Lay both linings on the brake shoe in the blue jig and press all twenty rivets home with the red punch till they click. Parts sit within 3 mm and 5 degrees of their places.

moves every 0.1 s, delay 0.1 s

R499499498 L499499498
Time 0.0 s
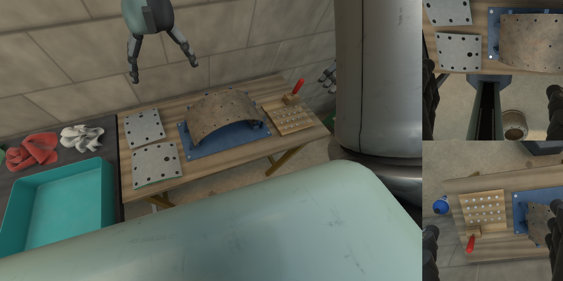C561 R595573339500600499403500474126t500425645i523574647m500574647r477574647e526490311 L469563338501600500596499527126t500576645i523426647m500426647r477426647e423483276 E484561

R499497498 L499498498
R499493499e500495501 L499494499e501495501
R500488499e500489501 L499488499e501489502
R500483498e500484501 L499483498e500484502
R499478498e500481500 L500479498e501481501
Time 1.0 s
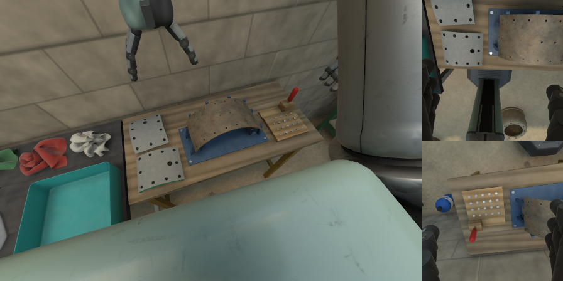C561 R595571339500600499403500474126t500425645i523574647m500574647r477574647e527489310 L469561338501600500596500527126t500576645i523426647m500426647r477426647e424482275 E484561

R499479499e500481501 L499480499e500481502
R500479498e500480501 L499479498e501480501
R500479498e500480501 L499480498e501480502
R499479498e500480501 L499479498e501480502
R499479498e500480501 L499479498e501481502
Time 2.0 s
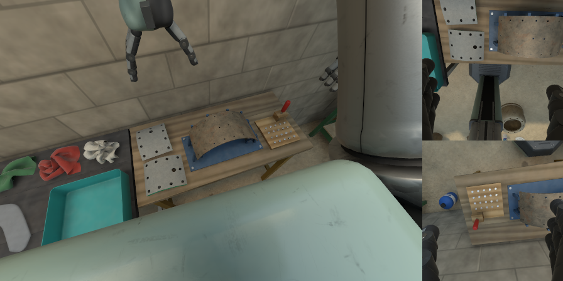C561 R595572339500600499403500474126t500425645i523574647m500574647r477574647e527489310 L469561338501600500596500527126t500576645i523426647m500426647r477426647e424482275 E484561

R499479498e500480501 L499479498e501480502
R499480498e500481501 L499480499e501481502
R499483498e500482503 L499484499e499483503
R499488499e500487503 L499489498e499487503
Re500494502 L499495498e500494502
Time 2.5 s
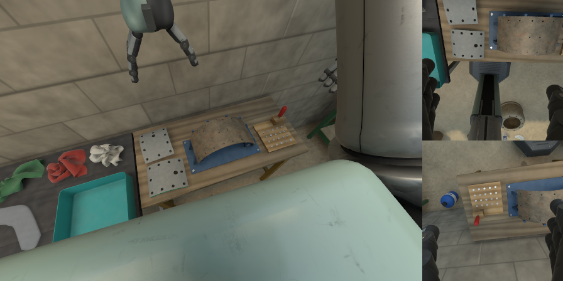C561 R595573339500600499404499474126t500425645i523574647m500574647r477574647e527490311 L469563338501600500596499527126t500576645i523426647m500426647r477426647e423483276 E484561

R499498498
hold
hold
hold
hold
B501496498
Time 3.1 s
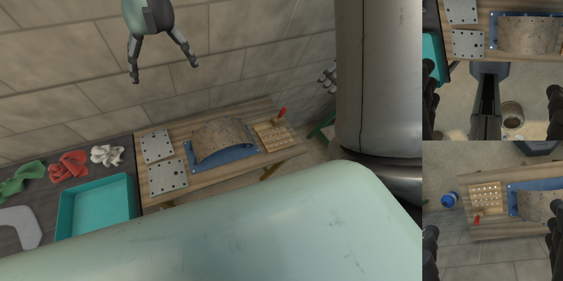C561 R595573339500600499403499474126t500425645i523574647m500574647r477574647e526490311 L469563338501600500596500527126t500576645i523426647m500426647r477426647e423483275 E484561

B503488493
B505477487
B507468481
B509459476
B511452471
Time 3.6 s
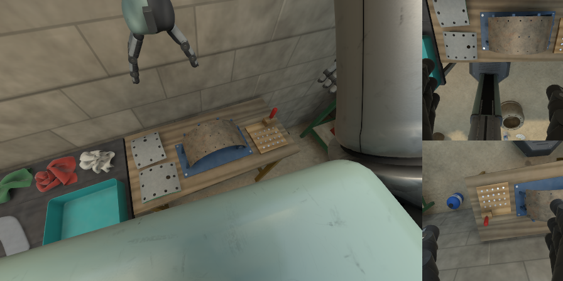C561 R596573339500600499403500474126t500425645i523574647m500574647r477574647e529490312 L470563338501600500596499527126t500576645i523426647m500426647r477426647e426483276 E484561

B512446468
B512442466
B512440465
B512440464
B512442465
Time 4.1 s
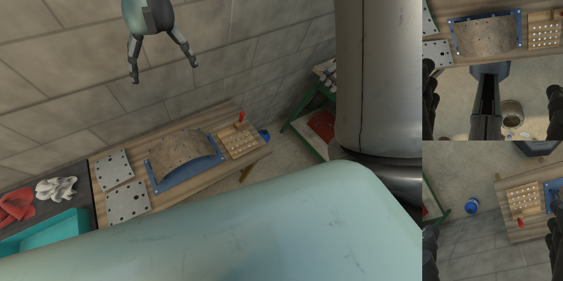C561 R595573339500600499403500474126t500425645i523574647m500574647r477574647e527490310 L469563338501600500596500527126t500576645i523426647m500426647r477426647e423483275 E484561

B512445467
B511451471
B509458475
B508466479
B506475484
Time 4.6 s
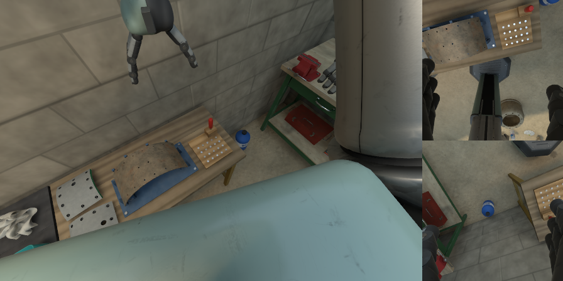C561 R594574338499600499403499474126t500425645i523574647m500574647r477574647e524490309 L468563337500600499596500527126t500576645i523426647m500426647r477426647e421483274 E484561

B504485491
hold
hold
hold
hold
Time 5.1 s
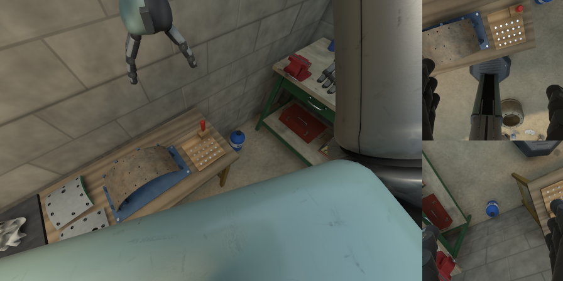C561 R594573339500600499403500474126t500425645i523574647m500574647r477574647e526490310 L468563338501600500596499527126t500576645i523426647m500426647r477426647e423483275 E484561

hold
hold
hold
R500499498
hold
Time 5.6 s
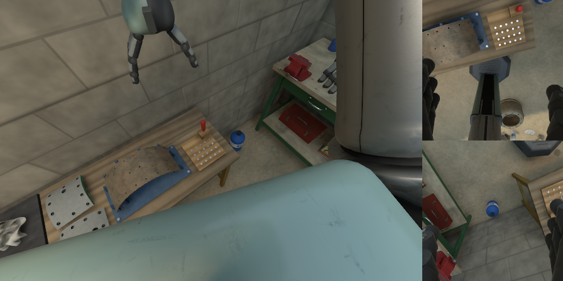C561 R595573339500600499403499474126t500425645i523574647m500574647r477574647e526490310 L469563338500600500596500527126t500576645i523426647m500426647r477426647e423483275 E484561

hold
E503499
E521496
R501500499 E550491
E578487
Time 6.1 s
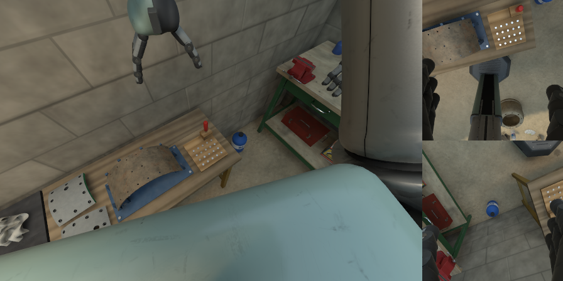C560 R603573331500600499402500481126t500425645i523574647m500574647r477574647e533490308 L477563339501600500598499520126t500576645i523426647m500426647r477426647e427483281 E489560

E590484
E579486
E551491
hold
hold
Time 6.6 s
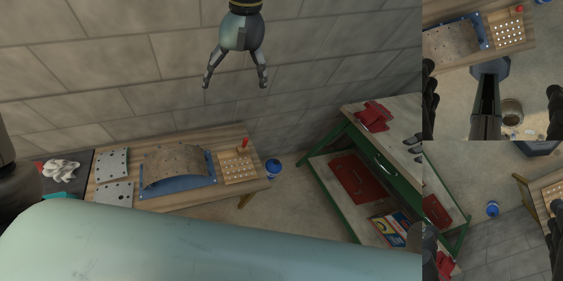C557 R631575286499600499402500517126t500425645i523574647m500574647r477574647e557491290 L516564339500600499599500484126t500576645i523426647m500426647r477426647e448484302 E509556

hold
hold
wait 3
Li500495498r500495498
Li500485492r500485492
Li500481490r500481490
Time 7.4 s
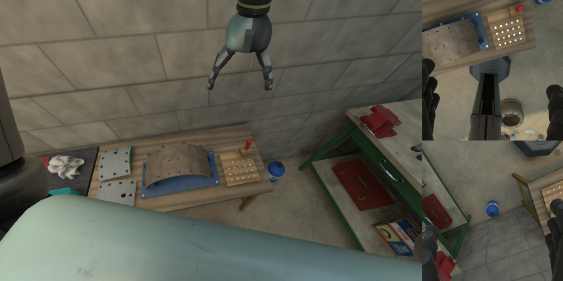C556 R631575285499600499402499518126t500425645i523574647m500574647r477574647e557491289 L517564339500600499598500483126t500576645i523423646m500426647r477423646e449484302 E510556

Li500478486r500478486
Li500485489r500485489
Li500491492r500491492
hold
hold
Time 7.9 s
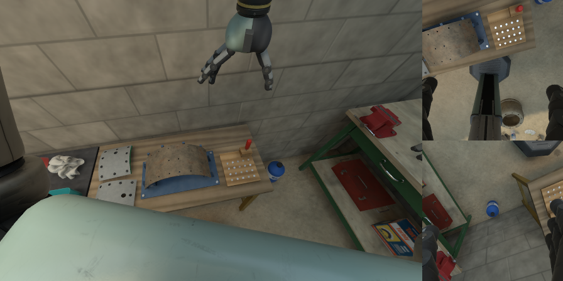C556 R631575285499600499402499518126t500425645i523574647m500574647r477574647e557491289 L517564339500600499598500483126t500576645i523399630m500426647r477399630e449484302 E510556

L488507499500496500500t500498500m500502500
L476517500500492500500t500495500i500499500m500505500r500499500
L463527501500488500500m500505500
L453535501500485500500t500496500m500505500
L447539501501483500500t500496500m500504500
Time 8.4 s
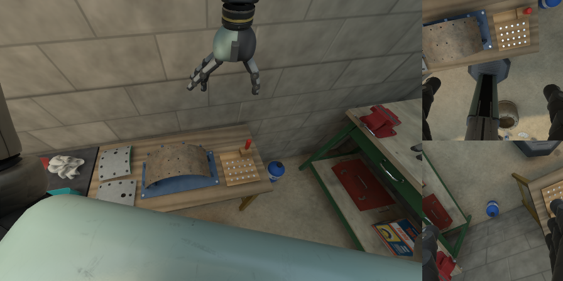C556 R631575285499600499402499518126t500425645i523574647m500574647r477574647e557491289 L506573339500600500600500496122t500571645i523396628m500431647r477396628e434489309 E510556

L447540501501482500500t500496501i500501501m500508502r500501501
L449540501500482500500t500483503i500503503m500527503r500503503e457522508
L449540501500482500500t500500499i500501500m500499499r500501500e458522504
L449539500501482500500t500494501i500501501m500508501r500501501
L449539501501482500500t500506498i500498498m500486497r500498498
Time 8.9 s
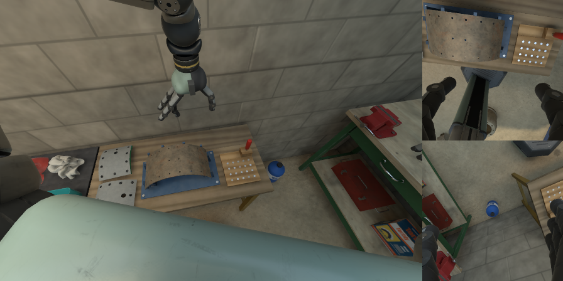C556 R631575285499600499402499518126t500425645i523574647m500574647r477574647e558491289 L478595341501600500595499530100t500562647i523399631m500445649r477399631e409502312 E510556

L449540501501482500500
L449540501501483500500
L449540502501482500500i500498498r500498498e465527492
L450540502500482500500e465533491
L450540501500482500500e463540488
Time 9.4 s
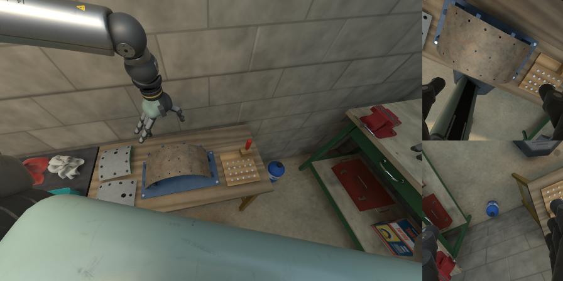C556 R631575285499600499402500518126t500425645i523574647m500574647r477574647e558491289 L451618342501600502580498560114t500566645i523399631m500435647r477399631e388519308 E510556

L450540501501483500500e465539484
L449540502501483500500e468539481
L450540501501482500500e471540479
L451540501501482500500e475539478
L451540502501482500500e478534477
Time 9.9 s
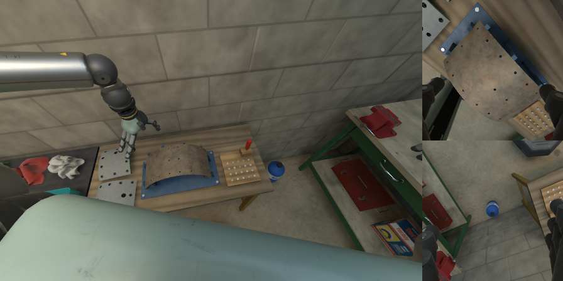C556 R631574285499600499402500518126t500425645i523574647m500574647r477574647e558491289 L423640343500600502555498583115t500567645i523399631m500435646r477399631e370540297 E510556

L451540502501482500500e483529479
L451539502501482500500e488523483
L451539502502482500500e491519485
L452539502502483500500e495516488
L451540502501482499500
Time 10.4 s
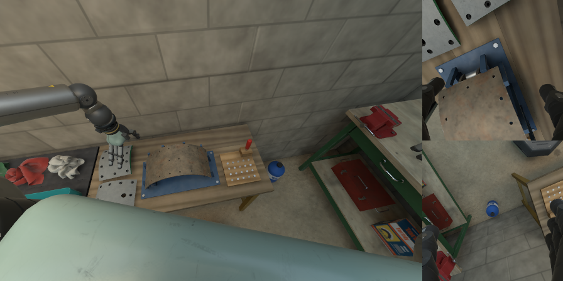C556 R631574285500600499402500518126t500425645i523574647m500574647r477574647e558491289 L395662345500600503524497597115t500567645i523399631m500435646r477399631e363553287 E510556

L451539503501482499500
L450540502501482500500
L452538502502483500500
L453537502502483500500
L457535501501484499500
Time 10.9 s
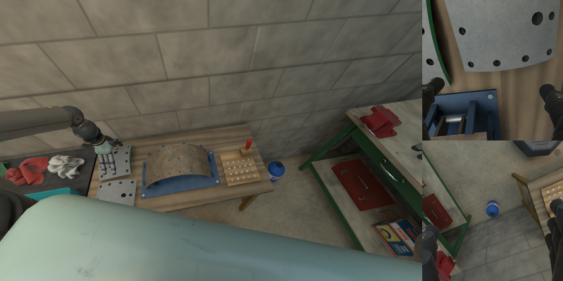C556 R632574285500600499402500518126t500425645i523574647m500574647r477574647e558491289 L367684346499600504491496599115t500567645i523399631m500435646r477399631e366560290 E510556

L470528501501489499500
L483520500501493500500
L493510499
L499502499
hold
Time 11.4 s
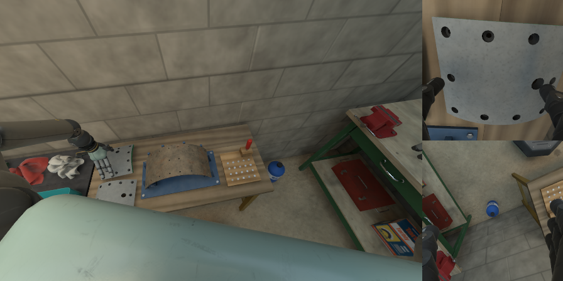C556 R632574285500600499402500518126t500425645i523574647m500574647r477574647e558491289 L355696347500600505476495597115t500567645i523399631m500435646r477399631e369567294 E510556

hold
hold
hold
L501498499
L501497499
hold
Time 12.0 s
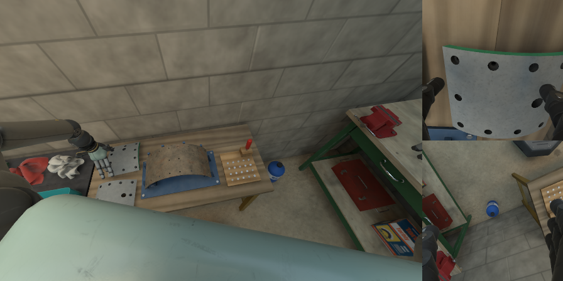C556 R632574285500600499402500518126t500425645i523574647m500574647r477574647e558491289 L355696347499600505476495597115t500567645i523399631m500435646r477399631e369567294 E510556

hold
hold
L514499504500499501500
L525499510
L529499513499499502500
L525500511
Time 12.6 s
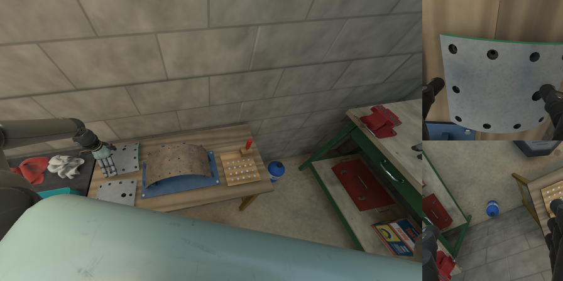C556 R632574285500600499402500518126t500425645i523574647m500574647r477574647e558491289 L362696350498600505475495597115t500567645i523399631m500435646r477399631e371567297 E510556

L516500506
L505499501
hold
hold
hold
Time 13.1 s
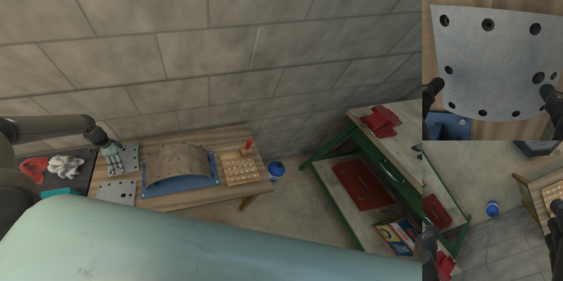C556 R631574285500600499402500518126t500425645i523574647m500574647r477574647e558491289 L367696352497600504474495597115t500567645i523399631m500435646r477399631e373568299 E510556

hold
L502508500
L501517500
L501518499501499500500
L501513499
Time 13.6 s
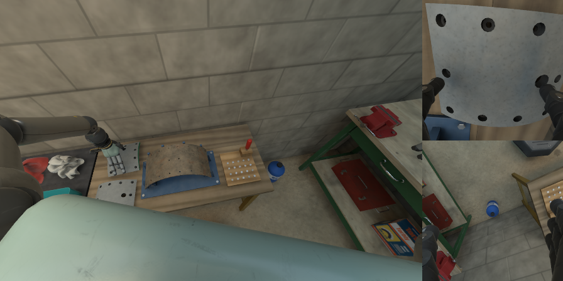C556 R631574285500600499402500518126t500425645i523574647m500574647r477574647e558491289 L367701353497600504474495597115t500567645i523399631m500435646r477399631e375572301 E510556

L501510499
L500508499
hold
hold
hold
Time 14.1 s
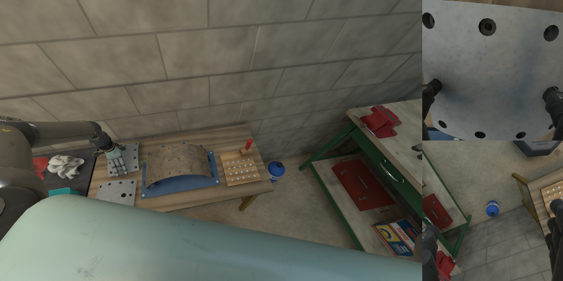C556 R631574285500600499402500518126t500425645i523574647m500574647r477574647e558491289 L367706353497600505474495596116t500568645i523399631m500434646r477399631e377574302 E510556

Lt500498500i500498498m500504500r500498498
L501499499m500506500
hold
Lt500485503i500499499m500521503r500499499
Lt500470503i500502502m500543501r500502502
Lt500458501i500505504m500560494r500505504
Li500507505r500507505
Lt500459500i500507505m500560492r500507505
Li500507505r500507505
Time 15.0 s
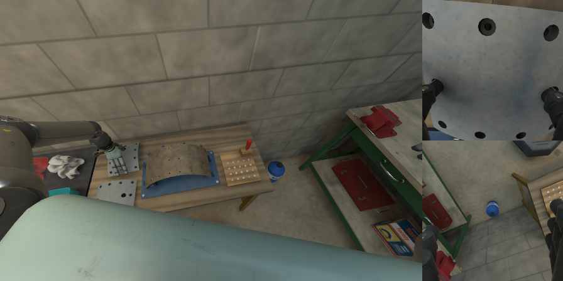C556 R631574285500600499402500518126t500425645i523574647m500574647r477574647e558491289 L367706353497600505474495596110t500565645i523406636m500437646r477406636e377575302 E510556

Li500507504r500507504
Li500507504r500507504
hold
L501496498i500506503m500561492r500506503
L502488498
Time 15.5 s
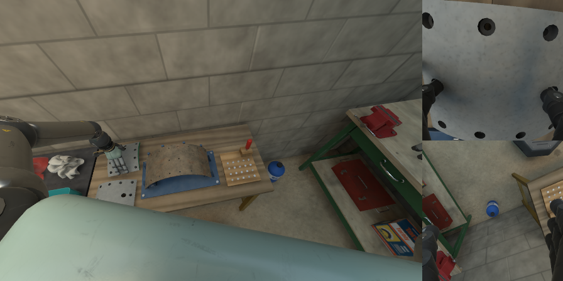C556 R632574285500600499402500518126t500425645i523574647m500574647r477574647e558491289 L367706353497600505474494596110t500565645i523415642m500437646r477415642e377574301 E510556

L502476499500500501500i500505503r500505503
L508461499499503501500t500462500i500504502r500504502
L519449496498508502500
L527446495497511502500
L530448495497512502500
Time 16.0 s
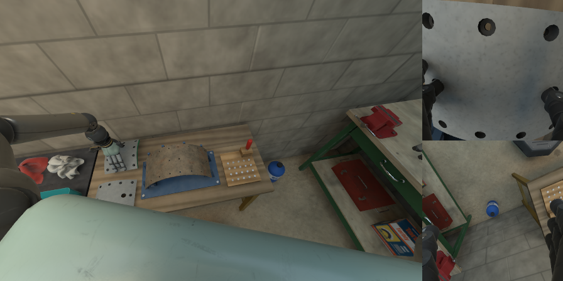C556 R632574285500600499402500518126t500425645i523574647m500574647r477574647e559491289 L373690352496600502482497598109t500565645i523420644m500438646r477420644e371562297 E510556

L532450494496513503500
L533451495496513503500
L534452495496513503500
L534454494496514503500
L537455494495515502500e508484513
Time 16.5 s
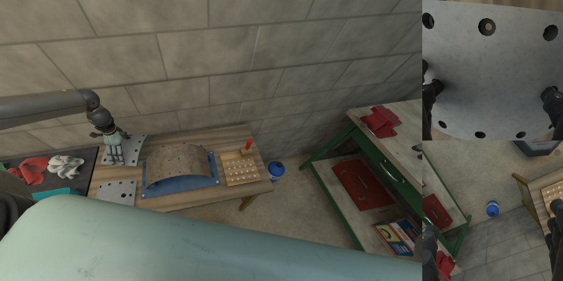C556 R632574285500600499402500518126t500425645i523574647m500574647r477574647e558491289 L389665349491599496506505600110t500565645i523420644m500437646r477420644e369553296 E510556

L539456493495515503500e513482518
L540458493495515503500e517479521
L543460493495517503500e524474526
L544464492495518504500e529467528
L546467492494518504500e538461531
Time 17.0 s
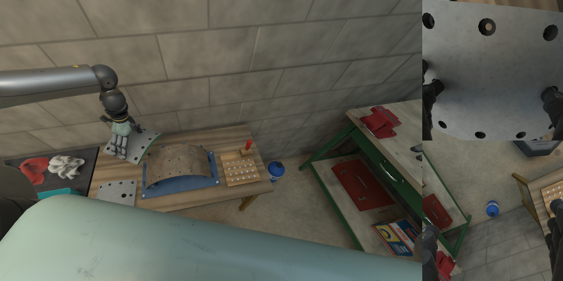C556 R632574285500600499402500518126t500425645i523574647m500574647r477574647e558491289 L410645346483598491535515592110t500565645i523420644m500438646r477420644e379541307 E510556

L548472492494519504500e546462532
L551478491493520504500e554466531
L553485490493521504500e559476530
L555493491493522503500e563483527
L555502490493522503500e569490525
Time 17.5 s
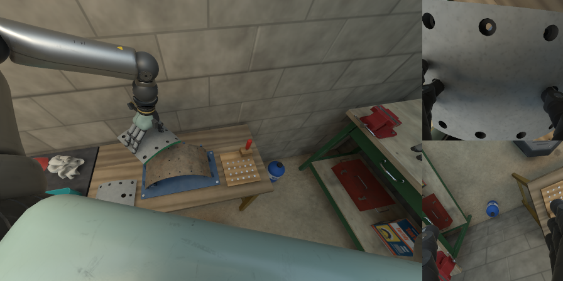C556 R631574285500600499402500518126t500425645i523574647m500574647r477574647e558491289 L437635342471595487565529570110t500565645i523420644m500438647r477420644e408525323 E510556

L552510491494521504500e567500521
L549519492494520503500e565513518
L546525492494519502500e561520513
L543529493495517502500e559526509
L539533493496516502500e556531505
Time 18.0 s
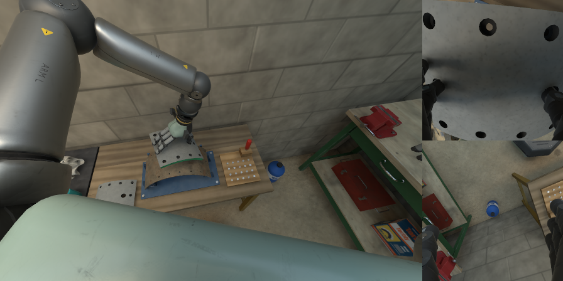C556 R631574285499600499402500518126t500425645i523574647m500574647r477574647e557491289 L463645338460591488583541536110t500566645i523420644m500438647r477420644e442532332 E510556

L533533494496514502500e549531501
L524530494497511501500e538525498
L512523496499507500500
L500518497
L493510498
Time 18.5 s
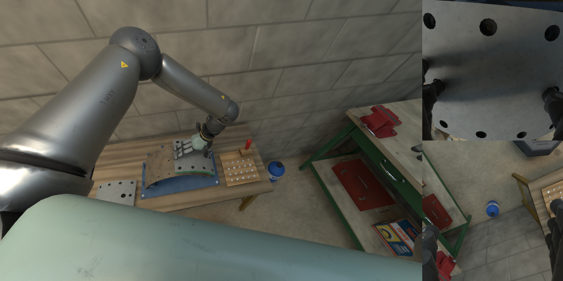C556 R631575285499600499402499518126t500425645i523574647m500574647r477574647e557491289 L476663335455589491587546516110t500566645i523421645m500439647r477421645e459545331 E510556

L495502499500500499500
hold
L500496499
hold
hold
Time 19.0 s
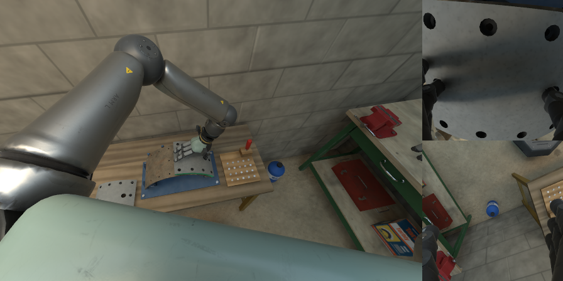C556 R631575285499600499402500518126t500425645i523574647m500574647r477574647e557491289 L475665335455589491587546516110t500566645i523421645m500439647r477421645e459546331 E510556

hold
L499497498
L498497498
hold
hold
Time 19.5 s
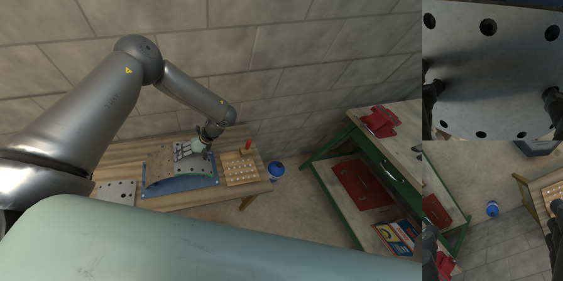C556 R631575285499600499402500518126t500425645i523574647m500574647r477574647e557491289 L475665335455589491587546516110t500566645i523421645m500439647r477421645e458546331 E510556

hold
L500502501501499499500
L500507504502499499500
L498508503
L497506501
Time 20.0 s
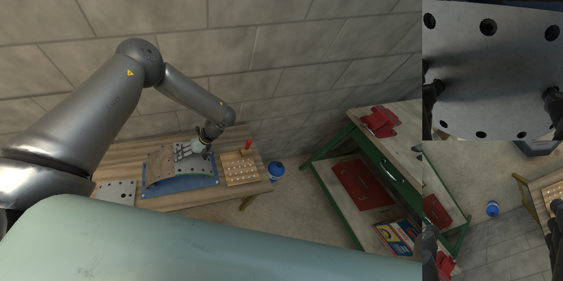C556 R631575285499600499402500518126t500425645i523574647m500574647r477574647e557491289 L475669336455589492587545517110t500566645i523421645m500439647r477421645e459549332 E510556

L498503500500500500500
L499501501500500501500
L499500501
L499500501500500501500
hold
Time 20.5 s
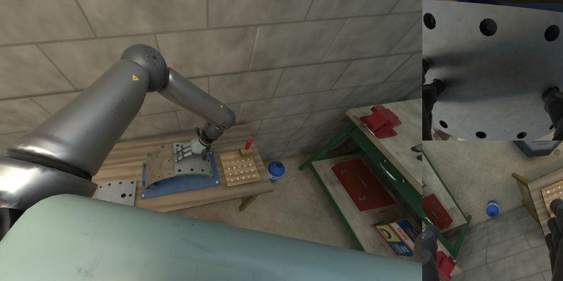C556 R631575285499600499402500518126t500425645i523574647m500574647r477574647e557491289 L474671337454588491587547517110t500566645i523421645m500439647r477421645e460551332 E510556

hold
hold
L499501501t500479502i500501500m500531501r500501500
L500500501t500501500i500501500m500500501r500501500
Li500501500m500500501r500501500
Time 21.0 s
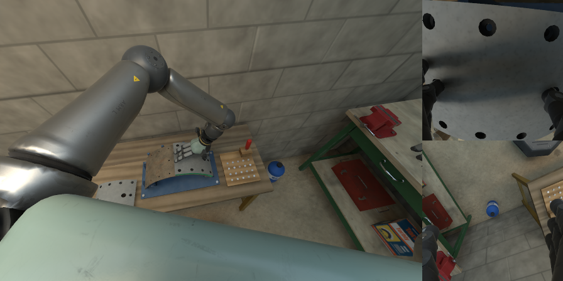C556 R631575285499600499402500518126t500425645i523574647m500574647r477574647e557491290 L474671338454588491587547517112t500566645i523421644m500437647r477420644e460551332 E510556

L500499501t500501500i500500501m500501500
L500498501t500501500m500501500
L501497501m500501500
L501496501t500505500i500499499m500497500r500498500
L502494501t500507500i500491494m500495500r500488494
